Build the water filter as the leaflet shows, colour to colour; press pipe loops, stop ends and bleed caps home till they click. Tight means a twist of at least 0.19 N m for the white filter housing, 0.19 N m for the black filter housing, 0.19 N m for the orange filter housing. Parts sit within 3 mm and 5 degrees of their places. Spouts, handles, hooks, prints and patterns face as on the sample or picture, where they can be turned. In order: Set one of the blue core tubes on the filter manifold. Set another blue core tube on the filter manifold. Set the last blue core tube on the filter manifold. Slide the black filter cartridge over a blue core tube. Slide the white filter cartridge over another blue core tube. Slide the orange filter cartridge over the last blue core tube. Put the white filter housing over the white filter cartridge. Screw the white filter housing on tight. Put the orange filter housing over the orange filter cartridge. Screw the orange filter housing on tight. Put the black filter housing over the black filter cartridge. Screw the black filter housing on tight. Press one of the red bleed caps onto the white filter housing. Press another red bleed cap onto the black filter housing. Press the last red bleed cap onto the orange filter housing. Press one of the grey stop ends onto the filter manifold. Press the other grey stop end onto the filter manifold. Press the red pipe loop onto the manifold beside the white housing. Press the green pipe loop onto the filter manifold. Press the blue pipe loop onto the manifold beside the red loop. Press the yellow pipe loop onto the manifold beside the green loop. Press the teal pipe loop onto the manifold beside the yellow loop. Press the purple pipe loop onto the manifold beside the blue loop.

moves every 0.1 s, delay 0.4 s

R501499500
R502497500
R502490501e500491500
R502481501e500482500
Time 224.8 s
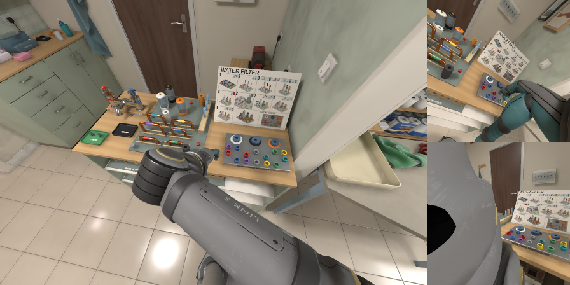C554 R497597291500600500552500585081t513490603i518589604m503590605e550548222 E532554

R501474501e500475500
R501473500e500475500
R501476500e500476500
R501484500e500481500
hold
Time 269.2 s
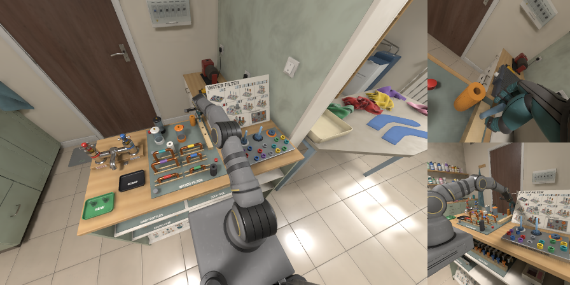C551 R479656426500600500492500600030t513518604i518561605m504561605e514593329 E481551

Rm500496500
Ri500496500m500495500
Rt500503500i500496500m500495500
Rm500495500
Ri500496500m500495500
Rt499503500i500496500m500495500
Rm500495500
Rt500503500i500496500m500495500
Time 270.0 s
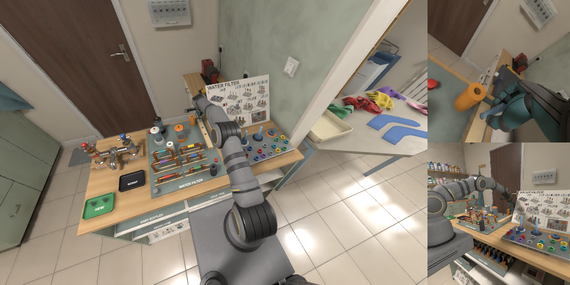C551 R479656426500600500492500600019t513522604i518555605m504554605e514593329 E481551

Rt500503500i500496500m500495500
Ri500496500m500495500
Rt500503500i500496500m500495500
Rt500499500m500497500
Rt500503499i500498499m500500499
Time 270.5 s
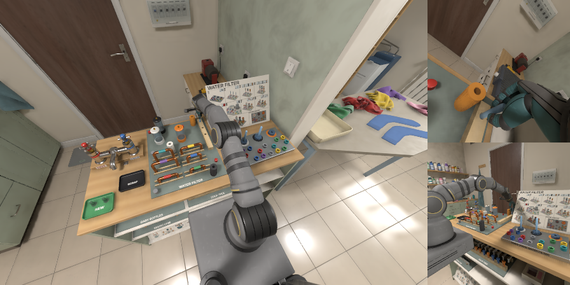C551 R479656426500600500492500600011t513525604i518550605m504548605e514593329 E481551

Rt501508498i499497498m500499498
Rt501512497i499496498
Rt501510497i499495498m500498499
Rt500506499i500495499
hold
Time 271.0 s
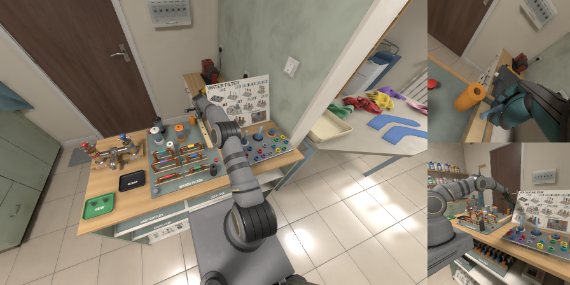C551 R479656426500600500492500600006t513526604i518546605m504543606e514593329 E481551

Rt500505499
hold
hold
hold
hold
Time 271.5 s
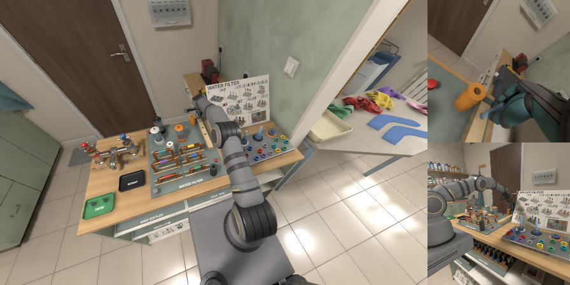C551 R479656426500600500492500600005t513528604i518547605m504544605e514593329 E481551

R501498500
R500495500
R500486500
R500474499
R502458497
R505447494
R509443486e513464486
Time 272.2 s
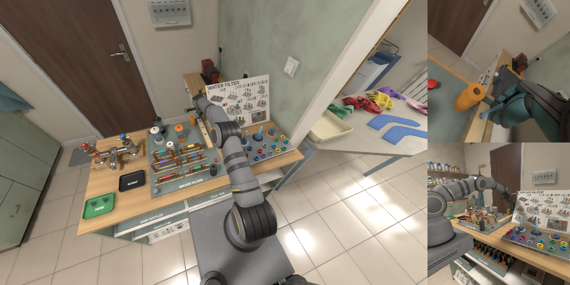C551 R479655426500600500492500600004t513528604i518547605m504544605e514592328 E481551

R514444477
R519450467
R523456461t501507498i499495498
R526464456t501509497i499494497
R530469453t501510497i499493497
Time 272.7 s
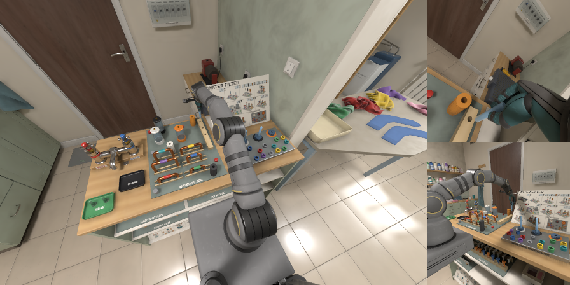C551 R481635422500600500492500600004t513528604i518547605m504543605e518579323 E481551

R533476451
R536480452t501509497
R539485453
R543488455
R547492458
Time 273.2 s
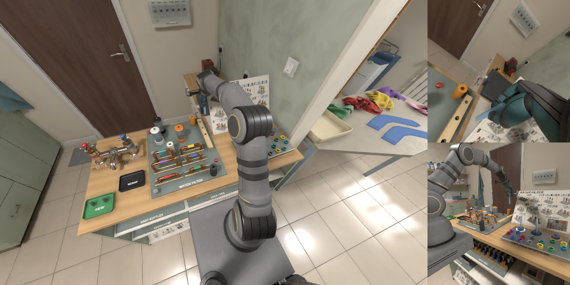C551 R491618406500600501492499600004t513529604i518547605m504543605e526561308 E481551

R551496463
R555500470
R557503476
R560506485
R561509493
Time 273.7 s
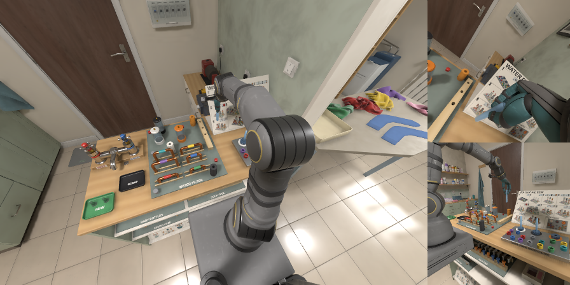C551 R511611383500600501491499600004t513529604i517547605m503544605e530549279 E481551

R562512502
R561515508
R560517515
R558519520
R555520524
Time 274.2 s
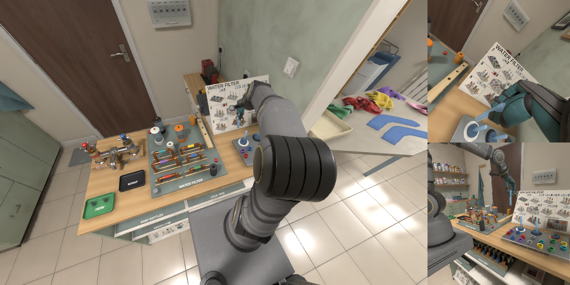C551 R535612375499600500492500600004t513529604i517547605m503544605e531548273 E481551

R553521527
R551523529
R549525531
R546528532
R543531532
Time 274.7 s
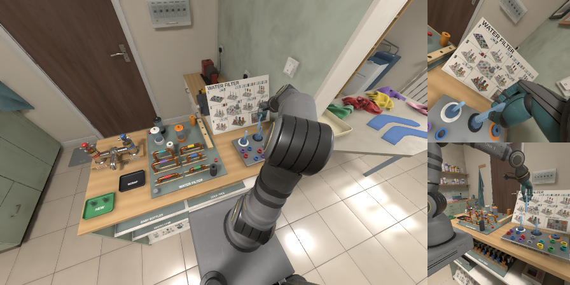C551 R565621383499600500491500600004t513529604i517547605m503544605e541552291 E481551

R537533529
R531534525
R520531517
R511526510
R504515504
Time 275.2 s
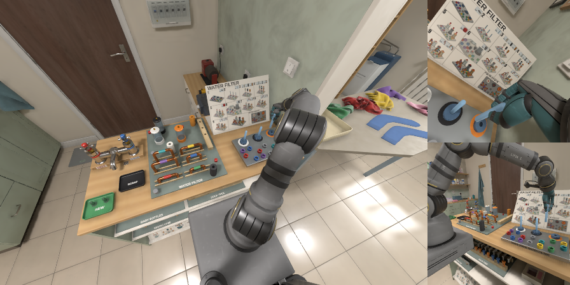C551 R584632396499600499491501600004t513529604i517547605m503544605e552563305 E481551

Rt500506498i500495498m500499500
hold
R499500500
hold
hold
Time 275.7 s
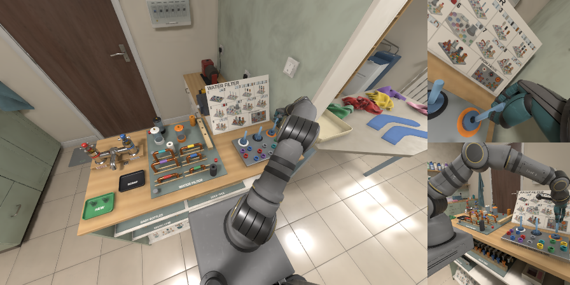C551 R594646403500600500491500600004t513529604i517547605m503544605e560575314 E481551

R499503500501500500500
R499506500502500499500
R499508500
R499507500501500500500
R499507500
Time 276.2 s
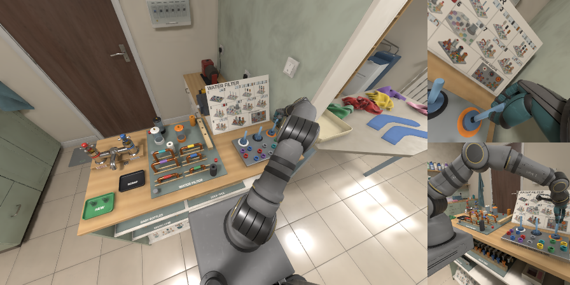C551 R594646403500600500492500600004t512528604i518547605m503544605e560575314 E481551

R500507500
R500506500
R500505500
R500504500
Rt502507498i499494498m500498499
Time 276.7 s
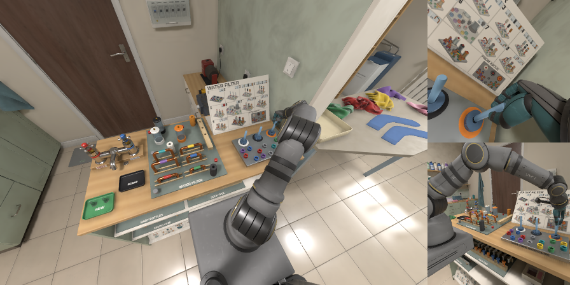C551 R593649403500600502492498600004t512528604i518547605m503544605e561575314 E481551

Rt502508498
R499502500t502509498i499493498
Rt502509497
Rt502511497i500492497m500497499
R499503500t502514495i499489495m501496498
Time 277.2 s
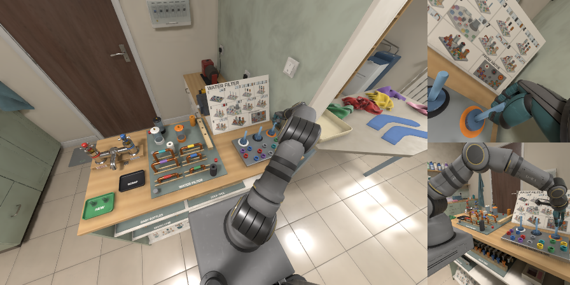C551 R594651403500600502492498600004t512529604i518547605m503544605e561576314 E481551

R500504500t502515495
R500506500t502516494i499488495m501494498
R500507500m500495498
R499509500
R499510500
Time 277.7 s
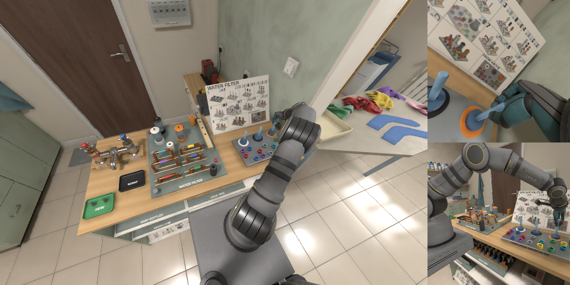C551 R593651403500600502492498600003t512529604i517546605m504543605e561576314 E481551

R499510500
R499509500
R499507500
hold
hold
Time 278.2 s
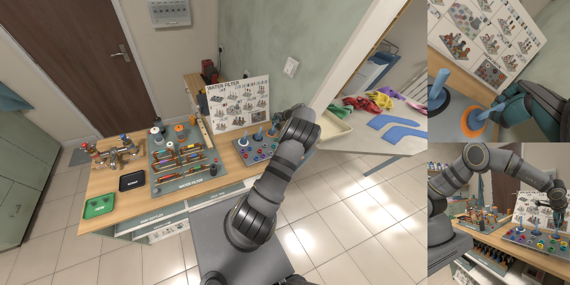C551 R594653403500600502492498600002t512530604i518547605m503543605e562577314 E481551

R500503500t501508498i499494498m500498499
R500501500t500499500i500499500m500500501
R500499500i500501500m500501500
R499496500t500499500i500502500m500502500
R499486500t500499500i500502500m500503500
R497474499500501500500t500498500i500503500m500503500
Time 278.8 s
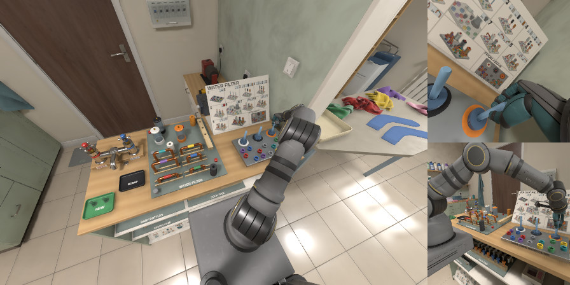C551 R594653403500600502492498600004t512529604i518547605m503543606e562577314 E481551

R488467492500505500500t500491500i500508500m500513499
R475468483500511500500t501486500i500513500m500517499
R462477473500516500500t501482501i500517500m500521499
R453488466500519500500i500514500m500516500
R450497463499520500500t500493500m500509500
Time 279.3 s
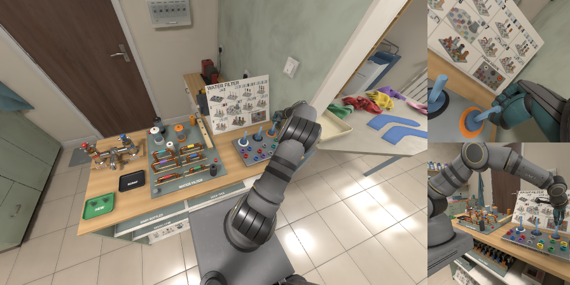C551 R592646402500600502494498600012t512525604i518552605m503549606e559572312 E481551

R449500462499520500500
R451502464499519500500
R453502466499519500500e464485470
R455503468499518501500e472489471
R458503470499517501500e481492471
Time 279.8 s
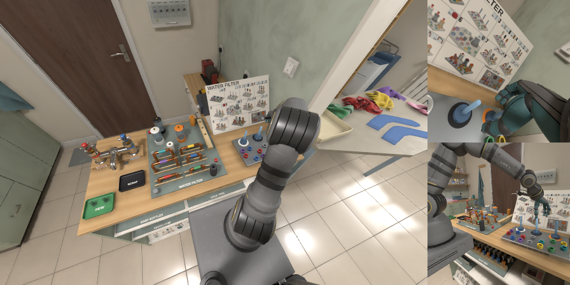C551 R575640389501600502519498598048t513509605i518569606m503570605e545558301 E481551

R459503471498516501500
R456504469499518500500
R452504466499520500500
R450505465500521499500
R450505464500521500500
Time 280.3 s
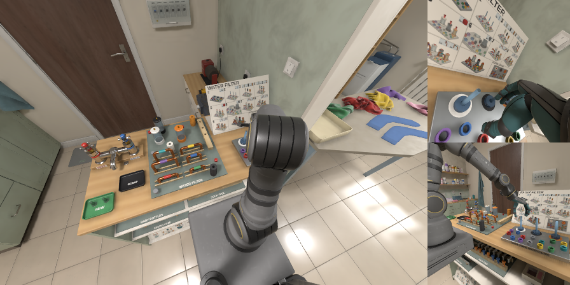C551 R552641372500600501548499588049t513508604i518570606m503570605e529550284 E481551

R450506464500521500500
R449507463499521500500
R449508463499521500500
R449510464499520501500
R452511466499519501500
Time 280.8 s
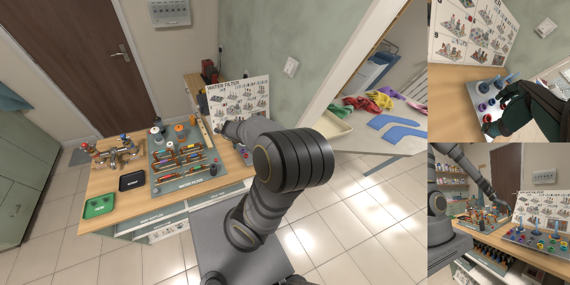C551 R530643355500600501573499568049t513508604i518570606m503570605e531548276 E481551

R458512470499518501500
R467513477498515501500
R477512484499511501500
R488508492
R496504497
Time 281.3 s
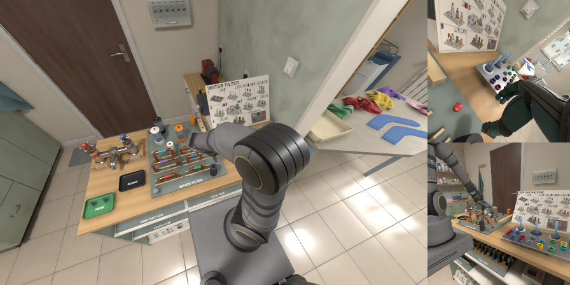C551 R510647340500600501589499545049t513508604i518570606m503570605e524549277 E481551

hold
hold
R500500500499500500500
R501503499
R503507498499500500500
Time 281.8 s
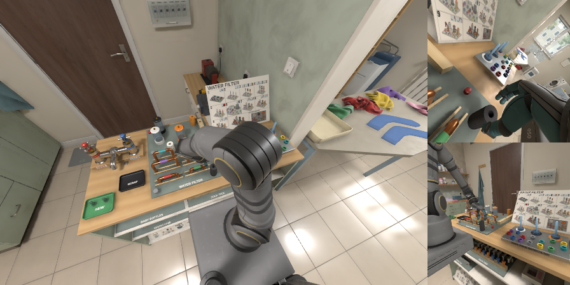C551 R502651334500600501594500534049t513508604i518570606m503570605e516551280 E481551

R503510499
R502511500
R501512500
R500512500
R501511500
R501510501
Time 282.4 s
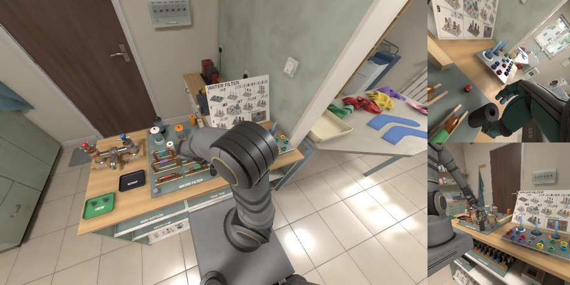C551 R503654334500600500594500534049t513508604i518570606m503570605e515551281 E481551

R501507501
hold
hold
hold
Rt500506500i500495500m500495500
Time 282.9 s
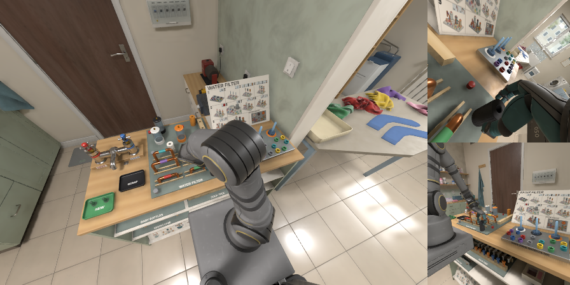C551 R503659333500600500594500534049t513508604i518570606m503570605e511553282 E481551

hold
Rt500506500i500495500m500495500
Rt500504500i500495500m500495500
Rt500504500i500494500m500495500
Rt500504500i500494500m500495500
Rt500504500i500494500m500495500
Rt500499500i500499500m500495500
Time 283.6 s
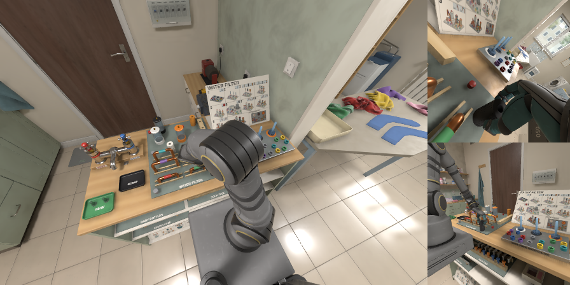C551 R503659333500600500594500534038t513514604i518565606m503566605e511553282 E481551

Rm500495500
Rt500503500i500496499m501500500
Rt500509499i500493499
Rt500511498m500500499
hold
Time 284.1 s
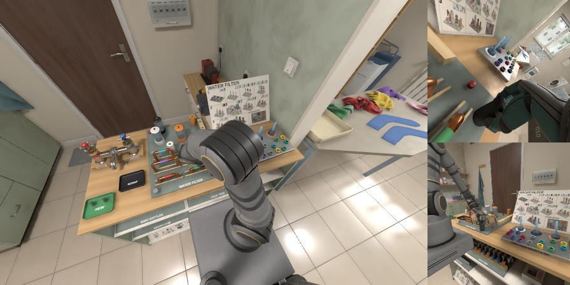C551 R503659333500600500594500534031t513515605i518559606m503559605e511553282 E481551

Rt501509498i499493498m500497499
Rm500496499
Rt502509499i499492498
hold
R500499501t502510498
